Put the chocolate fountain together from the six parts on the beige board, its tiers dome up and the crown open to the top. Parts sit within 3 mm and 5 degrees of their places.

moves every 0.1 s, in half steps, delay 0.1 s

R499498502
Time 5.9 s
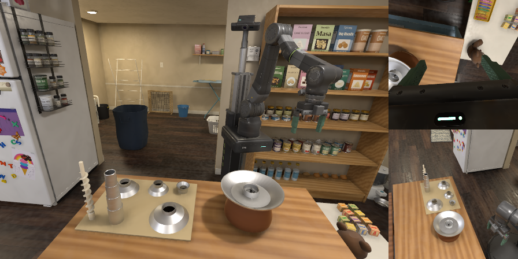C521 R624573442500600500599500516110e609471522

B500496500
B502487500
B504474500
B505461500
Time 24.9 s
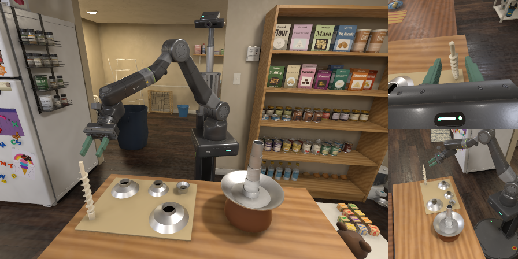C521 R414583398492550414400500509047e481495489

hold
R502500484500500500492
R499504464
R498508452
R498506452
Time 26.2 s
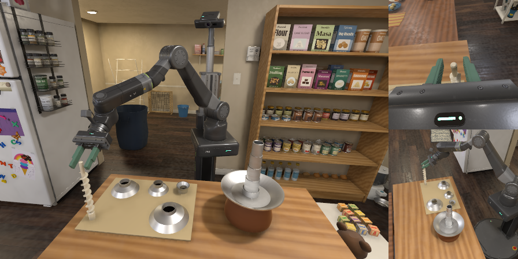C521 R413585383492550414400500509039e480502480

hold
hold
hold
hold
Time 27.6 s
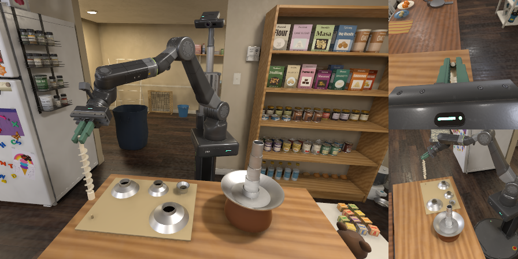C521 R417561383495550413400500506011e488493485

R594446507500482500500
R601454507500480500500
R603456508500480500500
R605456510500480500500
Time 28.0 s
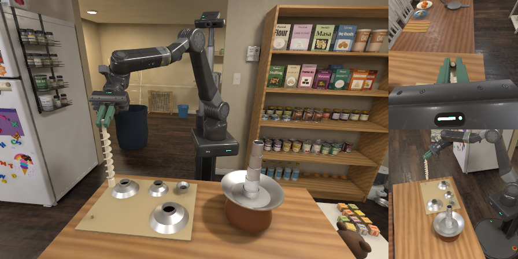C521 R438549384506550414400500493011e499483491

R605456510501480498500
R605456510500480500500
R603458508498478499500
R602458510498478499500
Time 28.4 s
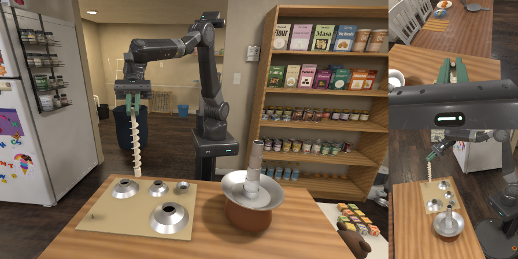C521 R461539386519550416402500478011e510477498

R602458510500480500500
R602458510500480500500
R600458509500480500500
R599460510500480500500
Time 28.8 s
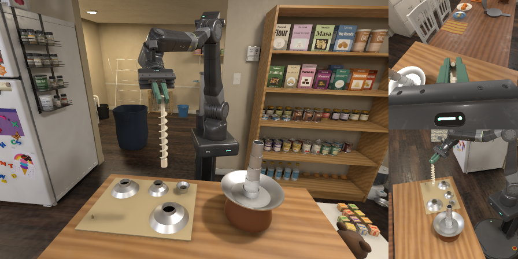C521 R483530387532550419407500463011e520472504

R601460512500480500500
R599460510500480500500
R597460509500480500500
R597462509500482500500
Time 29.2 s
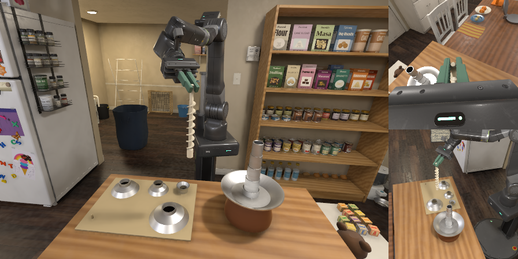C521 R505522389543550425414500450011e527470510

R597462509500482500500
R596462511500482500500
R595464510500484500500
R593464511500486500500
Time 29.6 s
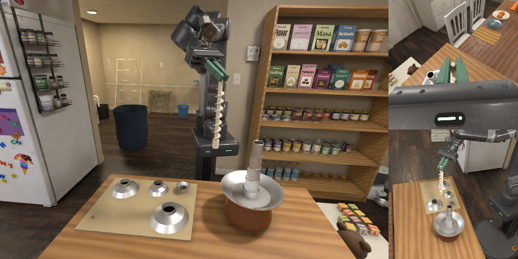C521 R526514391553551432421500439011e533468515

R592466510500488500500
R590468509498492499500
R589472508500496497500
R580478509
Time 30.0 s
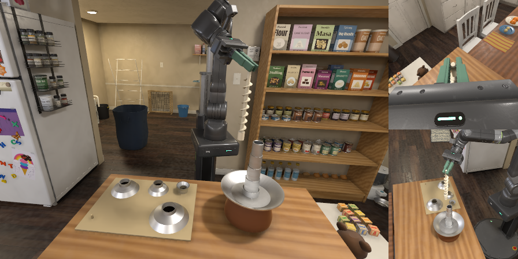C521 R546507392558550436426500433011e537467520

R569488508
R544506505
R519518501
R504514501
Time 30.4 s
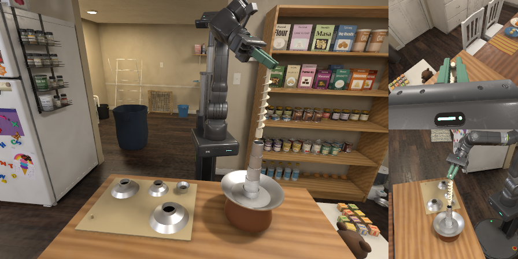C521 R559506393558550436426500433011e539467523

R500504503
hold
hold
hold
hold
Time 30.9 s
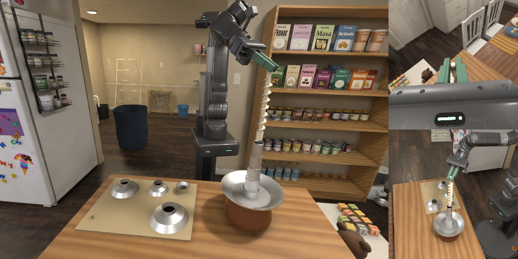C521 R559508393558550436426500433011e539467523

R499500502
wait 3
R500512500
R500526500
R500534500
R502534501
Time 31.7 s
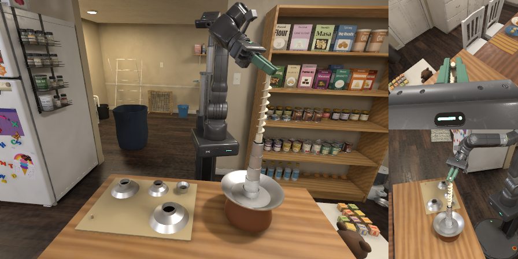C521 R559511393558550436426500433011e539467523

R502534501
R499538502
R499550502
R499562502500500503500
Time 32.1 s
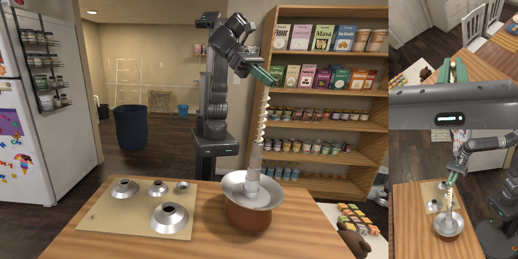C521 R559519393558550436426500433011e539467521

R500570503
R500576503
R499580502
R500578500
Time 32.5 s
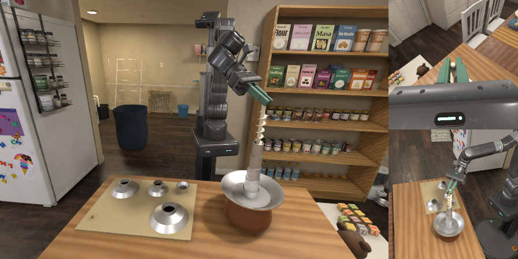C521 R559534393558551436426500433011e538468516

R500574503
R500568503
R500552503
R500534503
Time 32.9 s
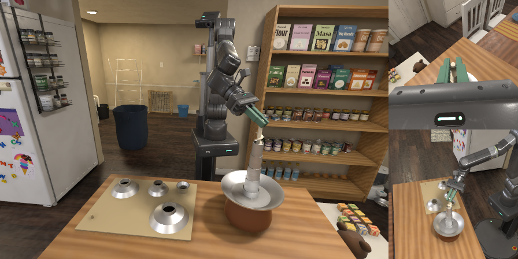C521 R559551393558551436426500433011e537469508

R500526503
R500522503
R499522502
R499522502
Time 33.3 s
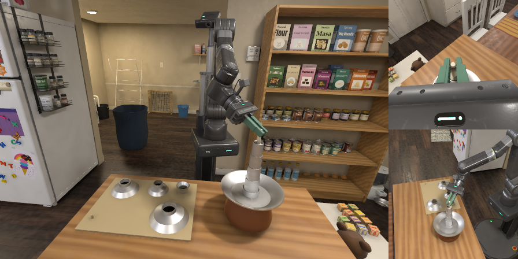C521 R559558393558551436426500433011e537470504

R499518502
R500512503
hold
hold
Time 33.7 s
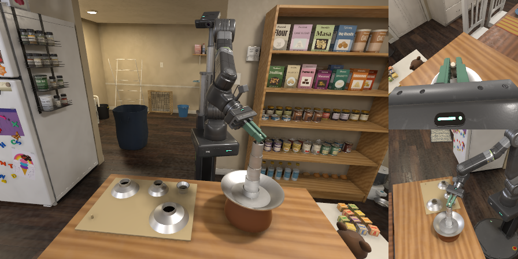C521 R559562393558550436426500433011e536471502

R499500502500500500527
hold
hold
R502500501
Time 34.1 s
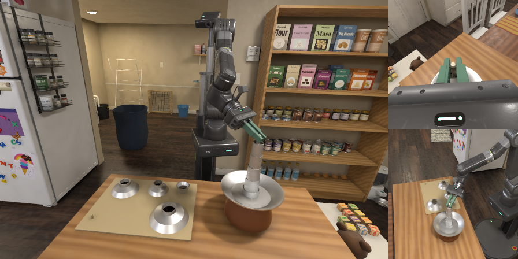C521 R559562393558550436426500433011e536471502

hold
hold
hold
hold
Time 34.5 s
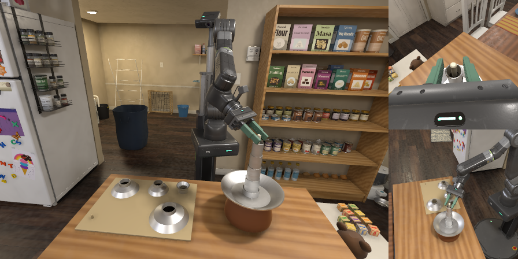C521 R559563393558550436426500433038e536471501

hold
R482496521500500500540
R463496540500500500540
R443504548500500500540
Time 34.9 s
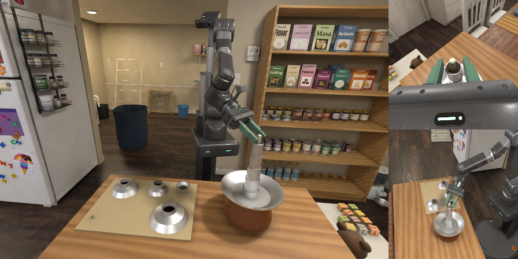C521 R556562396558551436426500433038e536471503

R431520541500502500540
R423542521500508500535
R422558502500514500500
R420566494500518500500
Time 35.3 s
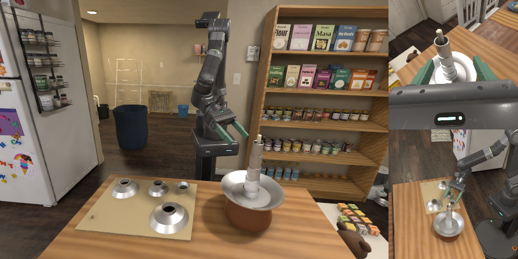C521 R541569402555550433423500436078e531471504

R420566494500518500500
R422566495500520500500
R422566495500520500500
R421566492500520500500
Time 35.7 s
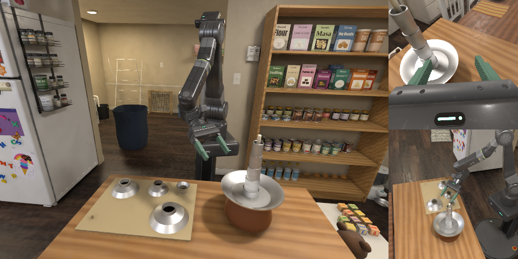C521 R523584401545550426415500448085e522476494

R421566492500522500500
R422566495499522502500
R422566495499520502500
R420566494500520500500
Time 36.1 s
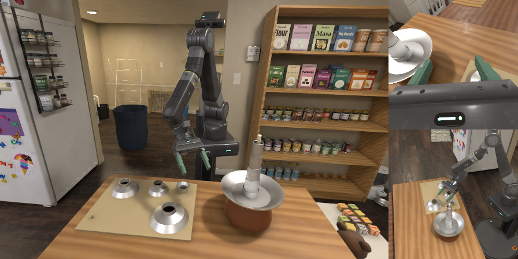C521 R505599399533550420407500462085e509484483

R420564494500520500500
R424564496500516500500
R428560497500512500500
R445546497
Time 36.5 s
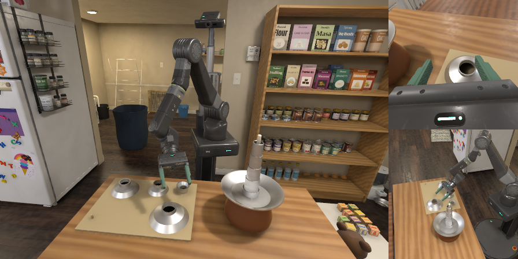C521 R487614397523550416403501474085e495495476

R466530500
R484514501500502503500
R496504502
hold
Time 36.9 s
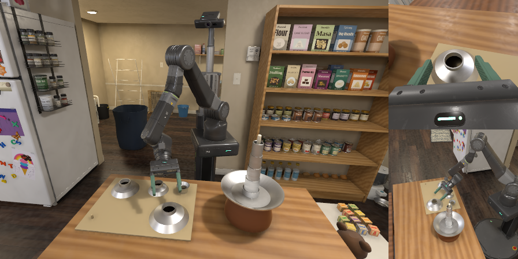C521 R480620397520550416403500476085e488502473

hold
R506516485498500499492
R512532467
R514538461
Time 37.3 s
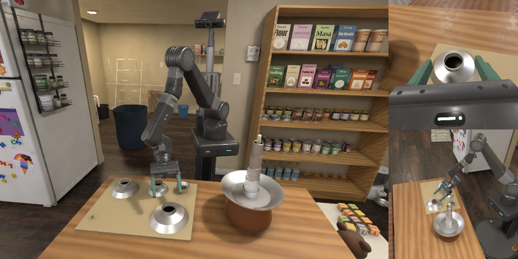C521 R481623394521550416403500476083e487503471

R512534467
R508526476
R505516484
R504508495
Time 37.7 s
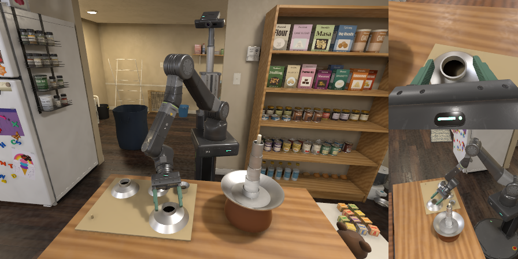C521 R483630387521550416403500476077e487511464

R503500500
hold
R502496501500500500460
R500498503500500500460
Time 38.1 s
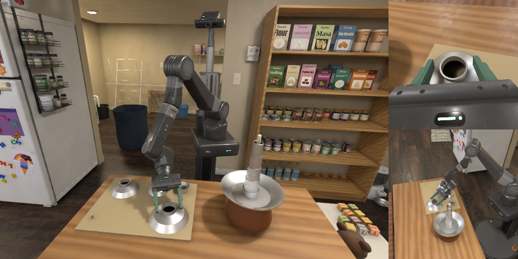C521 R483630386521550416403500476077e487512463

R500498503500500500460
R502498501500500500460
R502498501500500500490
R502498501500500500490
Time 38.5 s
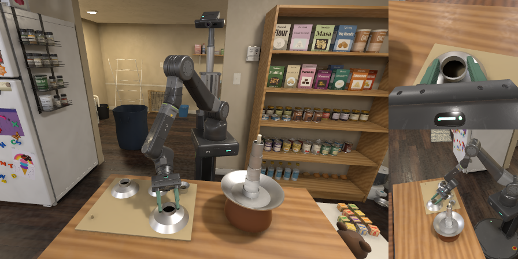C521 R483630386521550416403500476053e487512463

R500498503500500500490
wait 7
R503498502
hold
hold
hold
R502470501
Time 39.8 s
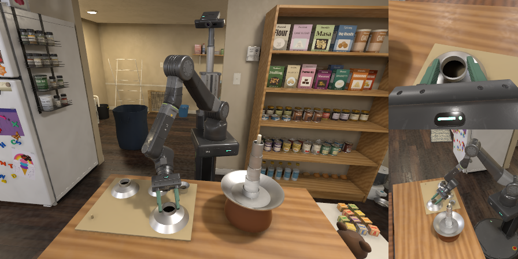C521 R483630386521550416403500476053e487512463

R503438502
R504414505
R505400504500496500500
R512394501500492500500
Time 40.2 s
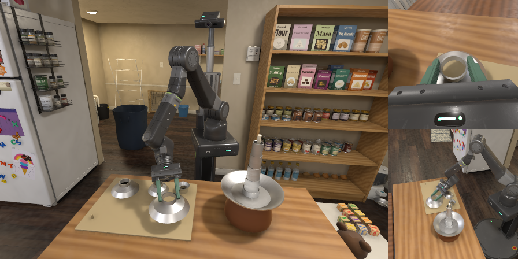C521 R483616387521550416403501476053e492503468

R520394503499490502500
R531398505499488502500
R542400506500486500500
R551404505500484500500
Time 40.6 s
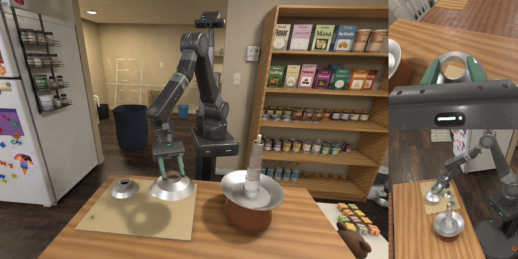C521 R489593387528550418405500468053e503488479

R552406506500484500500
R554410507498486499500
R559412508498486499500
R563418509500484500500
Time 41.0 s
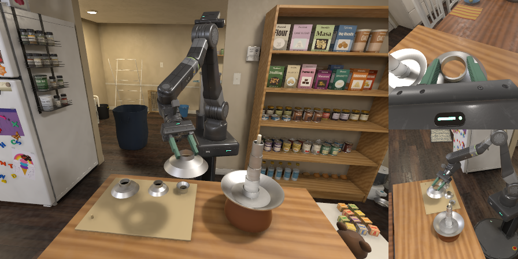C521 R500573388537550422410500457053e514479490

R567422507500484500500
R571426508500486500500
R573430509500486500500
R577438509500486500500
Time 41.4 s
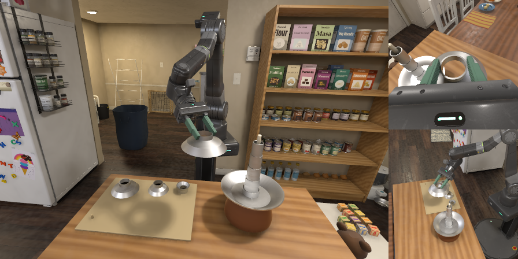C521 R515556390546550427415500447053e524473500

R580446509500486500500
R585456510498486499500
R588464512498486499500
R588476512500488500500
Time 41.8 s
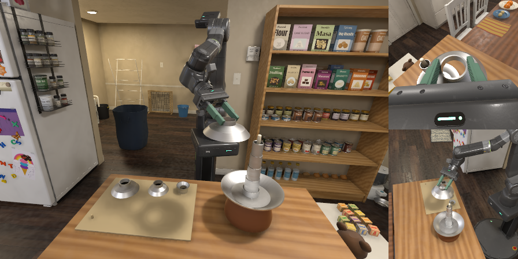C521 R533546391553550432421500439053e531470507

R586488511500490500500
R580502509500492500500
R571518508500494500500
R552534506
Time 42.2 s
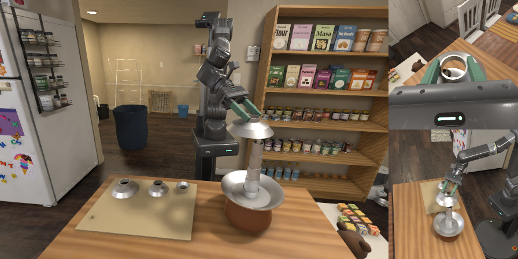C521 R552545393558550436425500433053e536469511

R534544505
R519546504
R510544503
R503538502
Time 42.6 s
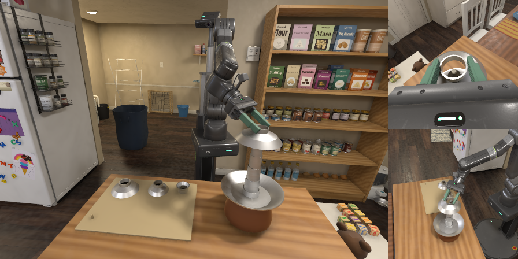C521 R559554394558550436426500433053e537470508

R500530503
R500518503
hold
hold
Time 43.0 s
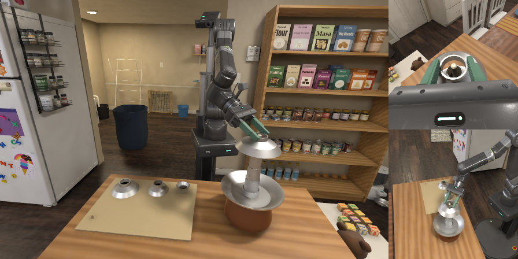C521 R559560393558550436426501433053e536471503

hold
R499516502
R498538503
R499554502498500499500
R500562503
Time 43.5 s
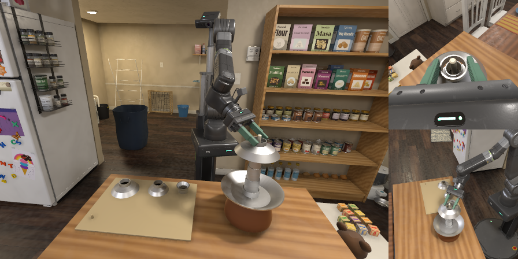C521 R559566394558550436426500433053e536472501

R500566503
R499562502
R499554502
R500542503
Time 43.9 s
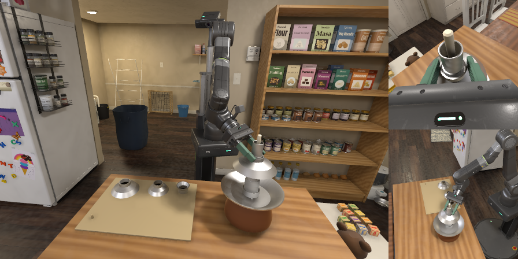C521 R558580393558550436426500433053e534476490

R500536503
R500534503
R500534503
R500534503
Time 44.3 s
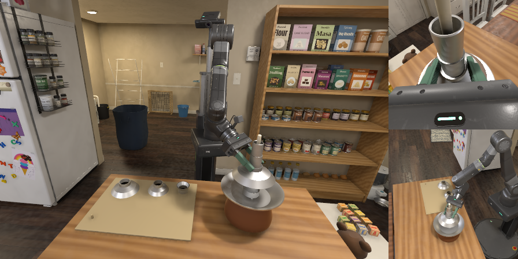C521 R559589393558550436426500433053e532480483

R500530503
R500524503
R500516503
R500512503
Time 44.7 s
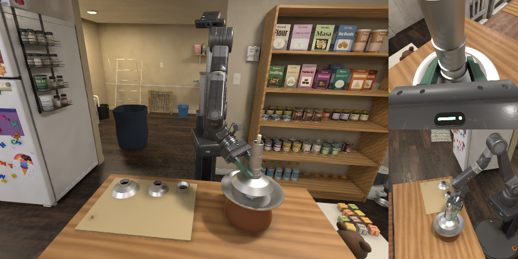C521 R559595393558550436426500433053e531483477

hold
hold
R500498503
hold
R500498503500500500525
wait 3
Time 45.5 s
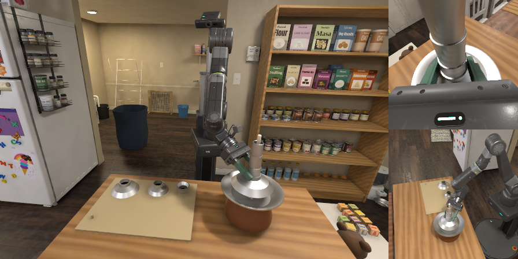C521 R559597393558550436426500433053e530484475

hold
hold
hold
hold
R481496523
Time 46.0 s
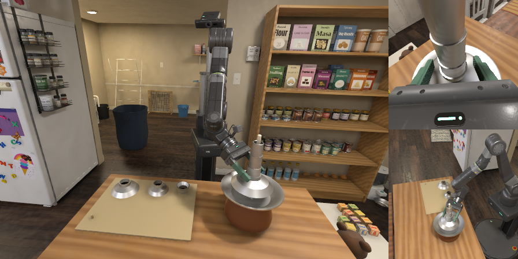C521 R559597393558550436426500433078e530484475

R458494544
R434496556500502500503
R415504555500504500500
R404512544500510500500
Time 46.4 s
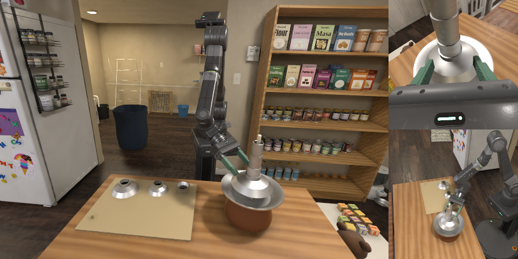C521 R547596403558550435425500434078e526482480

R398518534500518500500
R396522528500524500500
R394524527500528500500
R394522527500528500500
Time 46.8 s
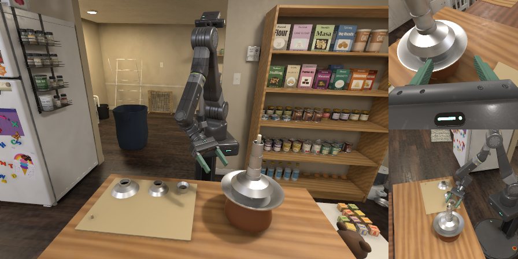C521 R524601410548549427416501445081e514483483

R394522529499528502500
R394522529500530503500
R396522528502530501500
R396522528500530500500
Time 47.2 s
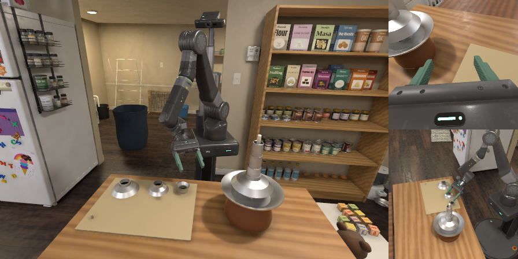C521 R500606416530550419406500465081e501486486

R393522528500530500500
R393522528502530501500
R394522529502530501500
R394520529499530502500
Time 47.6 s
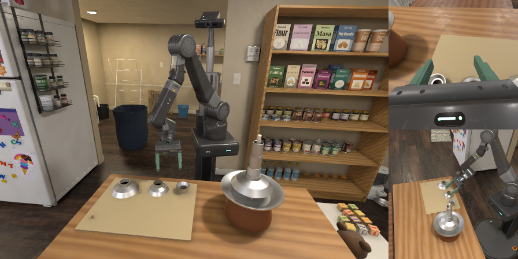C521 R476611422511550414401501487081e488490490

R393520531499530502500
R393522531500528500500
R396522530500526500500
R397520529502522501500
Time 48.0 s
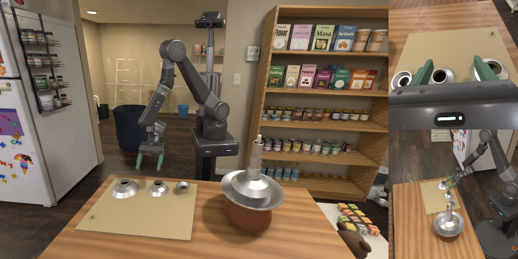C521 R452616429493550413400501509081e477495495

R403520528502516501500
R423516523
R448510517
R477504508500502500500
